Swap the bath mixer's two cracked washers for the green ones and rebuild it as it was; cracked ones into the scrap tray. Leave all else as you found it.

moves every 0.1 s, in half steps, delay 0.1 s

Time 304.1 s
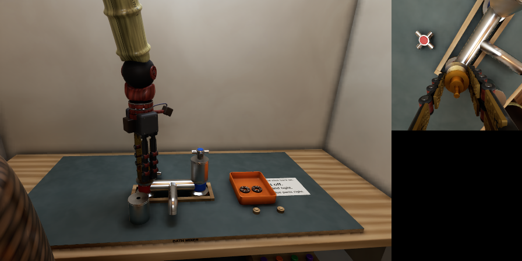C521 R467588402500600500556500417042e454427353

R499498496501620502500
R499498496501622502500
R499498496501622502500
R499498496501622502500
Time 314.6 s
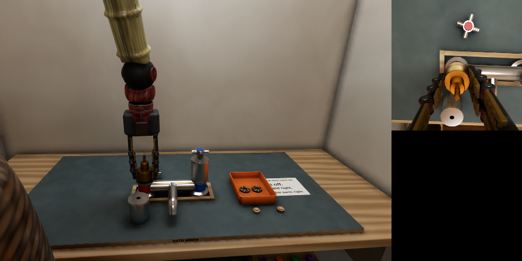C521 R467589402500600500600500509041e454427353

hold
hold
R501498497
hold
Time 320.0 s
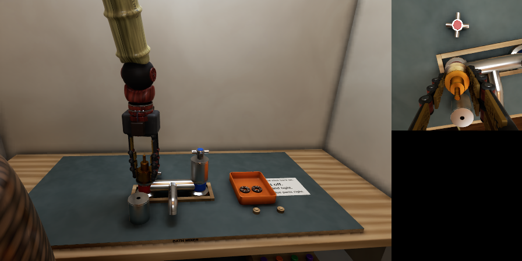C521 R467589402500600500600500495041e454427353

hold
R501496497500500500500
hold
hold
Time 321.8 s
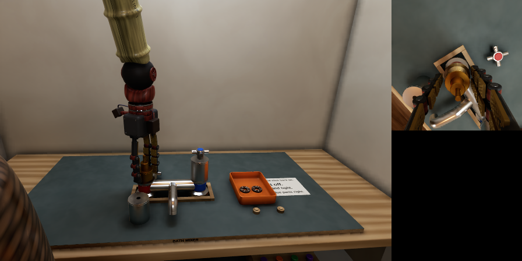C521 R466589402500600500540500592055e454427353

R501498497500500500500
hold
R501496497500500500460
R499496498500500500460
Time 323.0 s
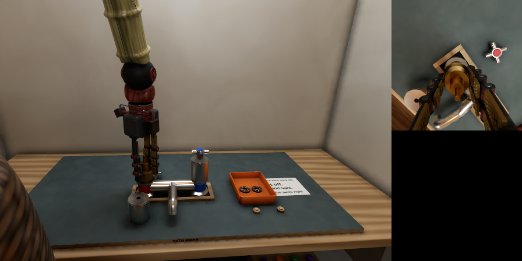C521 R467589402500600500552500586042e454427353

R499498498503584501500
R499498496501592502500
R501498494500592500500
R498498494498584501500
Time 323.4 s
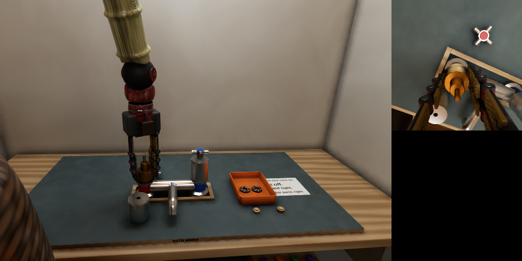C521 R467589402500600501588500547043e454427353

R499498498498568501500
R499498496498552501500
R500498493500532500500
hold
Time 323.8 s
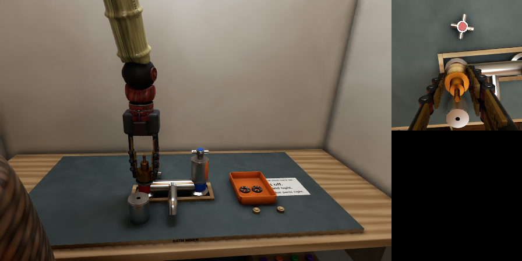C521 R467589403500600500600500503042e454428354

hold
hold
R498498494498506501512
hold
hold
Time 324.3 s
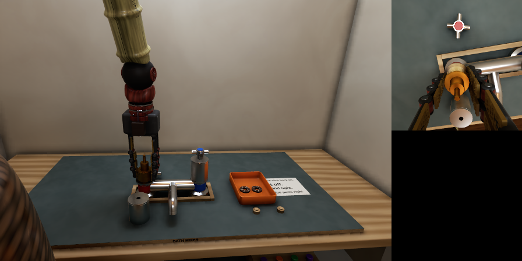C521 R467589402500600501600500498042e454427353

hold
hold
hold
hold
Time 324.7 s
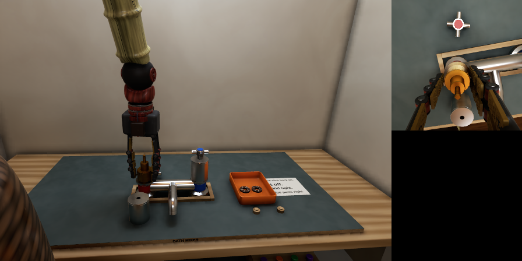C521 R466589402500600500600500496053e454427353

hold
hold
hold
R501476497
R501454497
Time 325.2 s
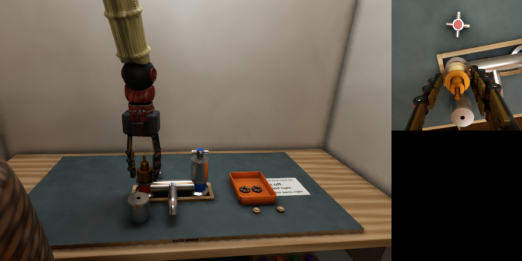C521 R467589402500600500600500495054e454428354

R500438500
R501438497
R501440497
R502440496500500500514
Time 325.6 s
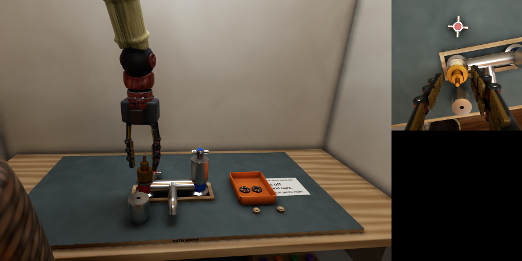C521 R466580402500600500600500495054e453420349

R502444477
R501450451
R501476418
R502506398500502500500
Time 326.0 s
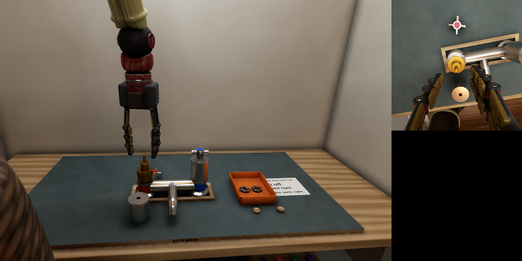C521 R467569398500600500600500495054e452411343

R504546401
R506572422
R502582453498498501500
R500570478
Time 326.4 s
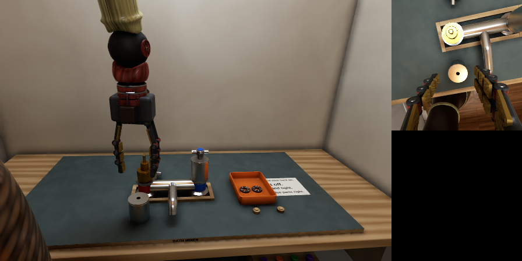C521 R467576379500600501600500495068e455411339

R500540493
hold
hold
hold
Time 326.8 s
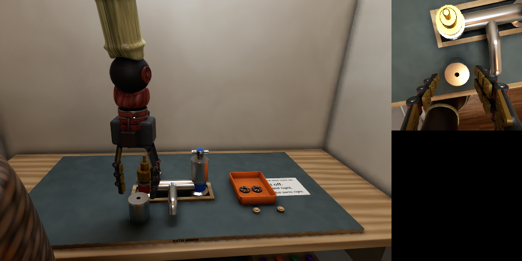C521 R467586377499600500600501496068e457418343

hold
R500522500
R500546500
R498560497
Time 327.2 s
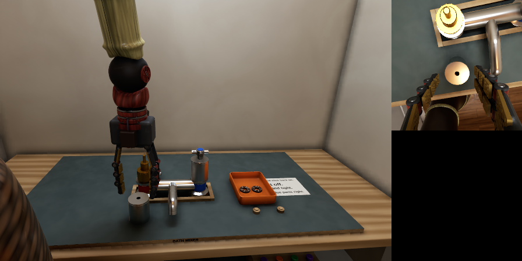C521 R467587377500600501600500496068e457419344

R500550500
R501530497
hold
hold
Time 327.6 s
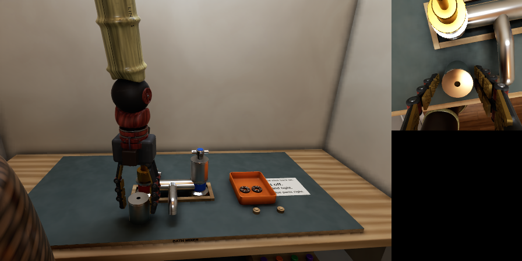C521 R467598377499600500600501496068e458428348

R499496496500500500460
R499498498499500498460
R499498498500500500460
hold
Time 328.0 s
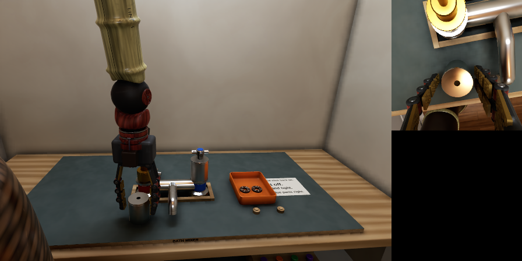C521 R467598376500600500600500495068e458428348

hold
R501496497500500500460
R501496497500500500460
R500498500500500500460
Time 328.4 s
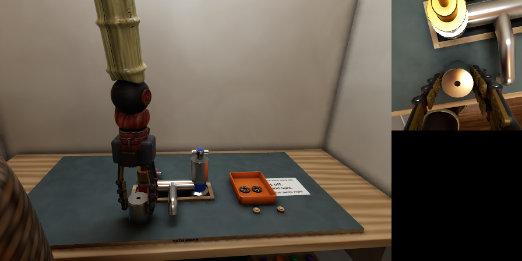C521 R467598376500600500600500496053e458428348

R500498500500500500490
R500498500500500500490
R499498498500500500490
hold
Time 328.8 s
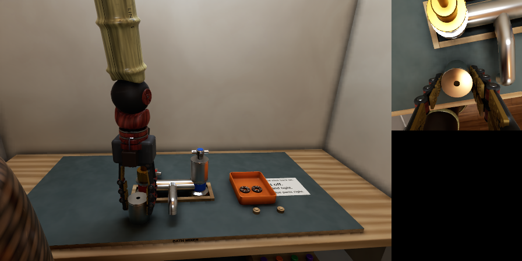C521 R467598377500600500600500496051e458428348

hold
R501498497
hold
hold
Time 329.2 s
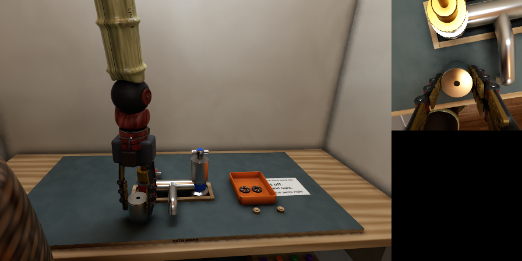C521 R467598377500600500600500496051e458428348

hold
hold
R500468500
R500436500
R502402506502498499500
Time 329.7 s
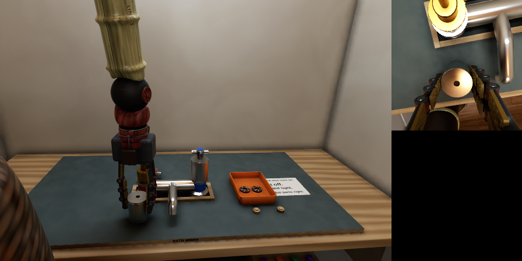C521 R467592377500600500600500495051e458423346

R499392506
R499386517
R499390527498498501500
R499396546498496501500
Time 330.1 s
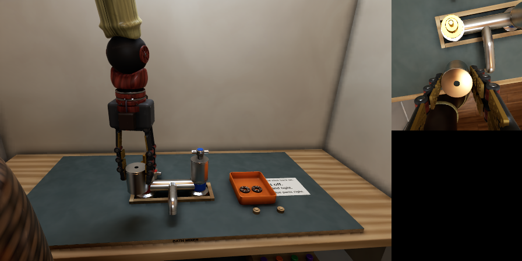C521 R467574379500600501600500496051e455411339

R499408560498494501500
R498436580500494500500
R498470590500494500500
R498510576500496500500
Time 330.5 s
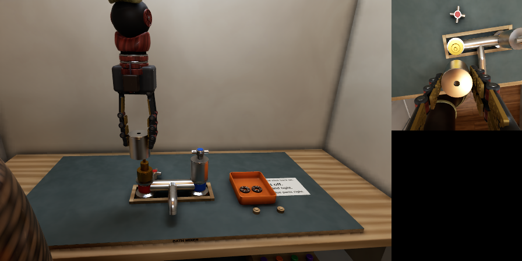C521 R467558392500600500600500500051e451402335

R499538553
R500552522503498501500
R502550503
R501544494
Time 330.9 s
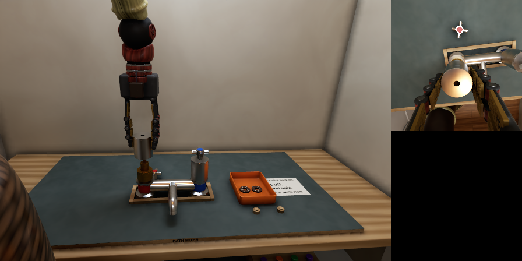C521 R467566402500600499600500502051e451410343

R501540494
R501526497
hold
hold
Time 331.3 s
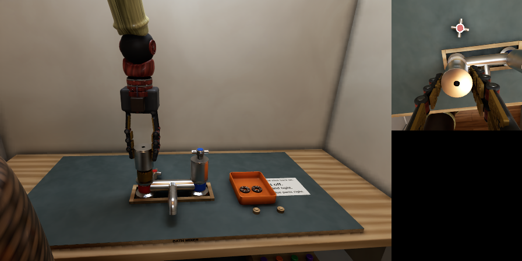C521 R467574402500600500600500502051e453416347

hold
hold
R501500497
R501504497
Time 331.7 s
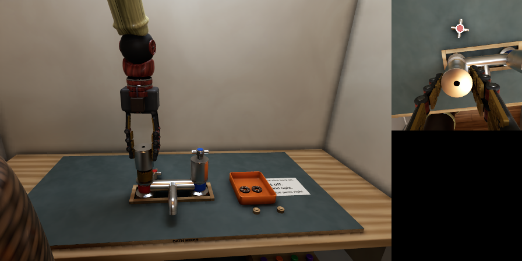C521 R467574402500600500600500502051e453415347

R501514497
R501522497
R501528497
R501528497
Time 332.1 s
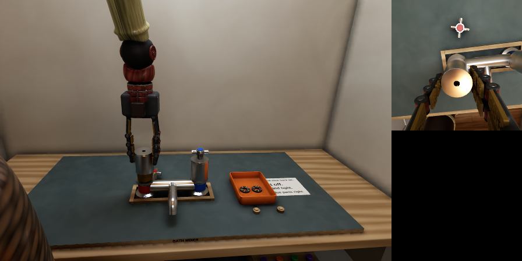C521 R467577402500600500600500502051e453418348

R501528497
R501524497
R501514497
R501504497
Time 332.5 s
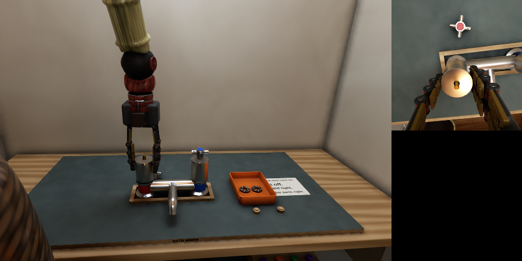C521 R467584402500600500600500502051e454422351

hold
hold
R501498497500500500514
hold
hold
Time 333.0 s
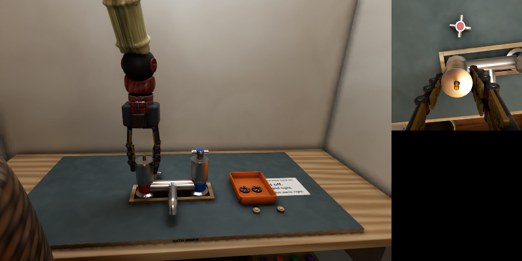C521 R467584402500600500600500502051e454423351

hold
hold
hold
hold
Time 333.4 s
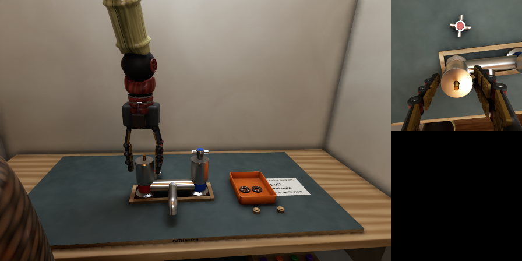C521 R467584402500600500600500502065e454423351

hold
R499476498
R499454498
R500438500
R502438499500498500495
R503442515500490500500
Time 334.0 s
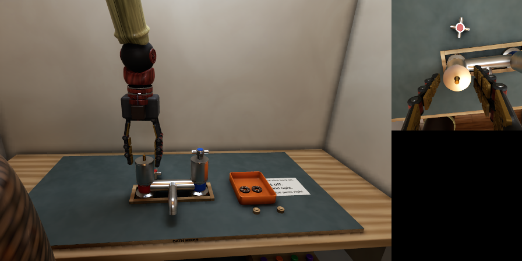C521 R467577402500600500600500502065e453418348

R506450537498478501500
R509474568497468499500
R511502589499462498500
R511538589500460500500
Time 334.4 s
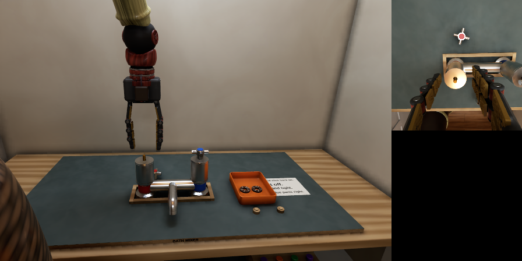C521 R468568409500600500599500515060e452415348

R508564574501460502500
R506586549503460501500
R504594531503460501500
R502588513502466499500
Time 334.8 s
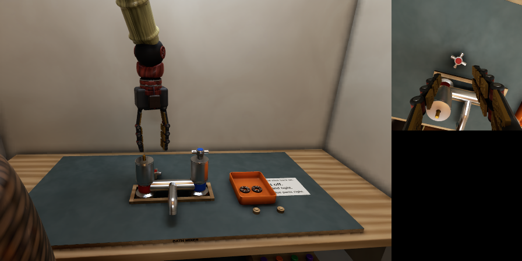C521 R470580425500600499591501542060e454430359

R502570503502474499500
R501540497504486499500
R501514497504494499500
hold
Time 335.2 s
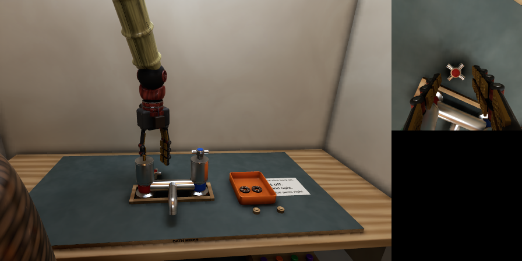C521 R470595427500600499581501558060e455442364

R499494498500500500500
R499496498
hold
R501498497
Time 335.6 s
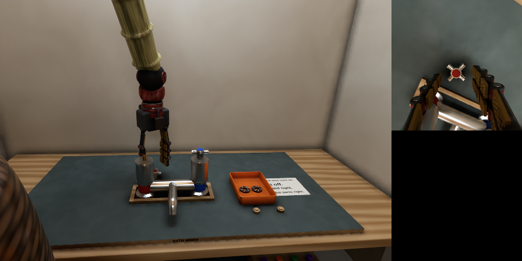C521 R470594427500600500581500558060e455442364

R501508497
R501526497
R501540497500498500500
R501544497
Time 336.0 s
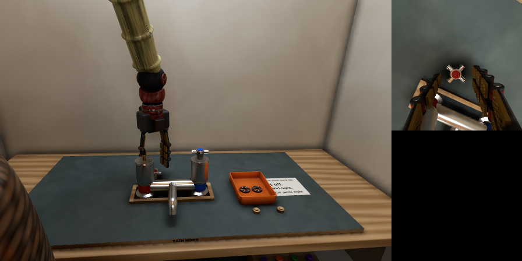C521 R470597427500600500581500558060e455444364

R500532500
R499516496
hold
hold
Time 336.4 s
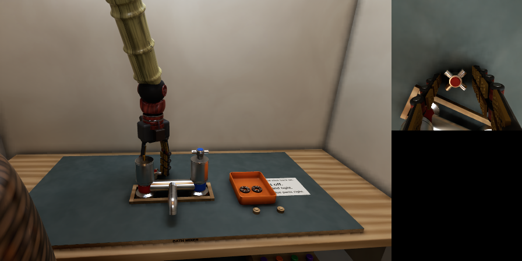C521 R470604427500600499581500559060e455450366

R501496497502500499460
R499496498500500500460
R499496498500500500460
R500496500
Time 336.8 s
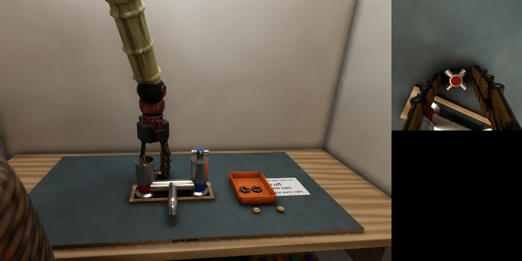C521 R470604427500600500581500559059e455450366

R501498497500500500460
R501498497500500500460
R501496497500500500462
hold
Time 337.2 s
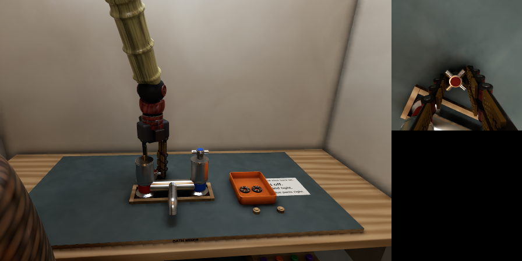C521 R470604427500600500581500559036e455450366

hold
hold
hold
hold
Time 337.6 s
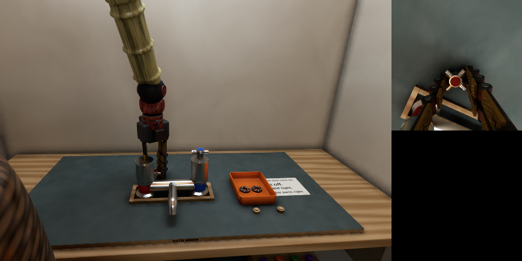C521 R470604427500600500581500559035e455450366

hold
hold
R501462497500496500500
R501426497500492500500
